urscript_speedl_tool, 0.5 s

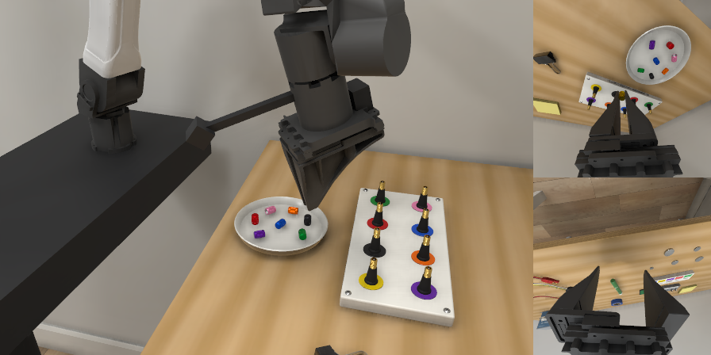R -196 317 3, 42 91 0, 41 -19 89, 75. L 48 298 464, 28 96 7, -30 2 96, 10. Camera 392, 0 50 86, 100 1 0

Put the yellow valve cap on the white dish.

speedl(in_tool([0.000, 0.000, 0.000, 0.00, 0.00, 0.00]), a=5) # right
rq_move(0) # right
speedl(in_tool([0.064, 0.080, 0.051, 0.23, -0.02, 0.79]), a=5) # left
rq_move(232) # left
